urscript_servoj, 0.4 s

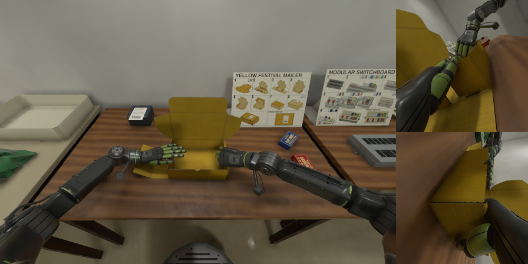R joints 41 52 -68 110 50 -27 -43, 484 -119 26, 67 4 -75, 1 100 7, 5, tips 12 34 124, 20 54 123, 3 54 126, -12 58 121, -28 58 109. L joints 31 40 -45 74 128 -60 -88, 459 129 2, 2 -60 -80, -19 79 -59, 26, tips 49 -108 71, 27 -143 97, 4 -154 102, -18 -145 97, -41 -125 82. Torso joints 393. Base. Head 0 45. Camera 95 -1 585, 71 0 -70, 0 -100 0
servoj([0.7239, 0.9049, -1.1817, 1.9157, 0.8656, -0.4723, -0.7522]) # right
rq_move(242) # right
set_thumb([0.012, 0.034, 0.124]) # right
set_index([0.020, 0.054, 0.123]) # right
set_middle([0.003, 0.054, 0.126]) # right
set_ring([-0.012, 0.058, 0.121]) # right
set_little([-0.028, 0.058, 0.109]) # right
servoj([0.5474, 0.7052, -0.7831, 1.2947, 2.2319, -1.0522, -1.5272]) # left
rq_move(186) # left
set_thumb([0.049, -0.108, 0.071]) # left
set_index([0.027, -0.143, 0.097]) # left
set_middle([0.004, -0.154, 0.102]) # left
set_ring([-0.018, -0.145, 0.097]) # left
set_little([-0.041, -0.125, 0.082]) # left
set_torso([0.393])
set_base([0.000, 0.000, 0.0000])
set_head([-0.0007, 0.7848])

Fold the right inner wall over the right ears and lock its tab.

servoj([0.6749, 0.8908, -1.1794, 1.8872, 0.7923, -0.4251, -0.7563]) # right
rq_move(255) # right
set_thumb([0.016, 0.050, 0.119]) # right
set_index([0.021, 0.053, 0.123]) # right
set_middle([0.004, 0.048, 0.123]) # right
set_ring([-0.012, 0.057, 0.120]) # right
servoj([0.5501, 0.6896, -0.8052, 1.2565, 2.2114, -1.0570, -1.5202]) # left
rq_move(168) # left
set_thumb([0.051, -0.101, 0.081]) # left
set_middle([0.004, -0.153, 0.103]) # left
set_little([-0.042, -0.116, 0.092]) # left
set_torso([0.392])
set_base([0.000, 0.000, -0.0002])
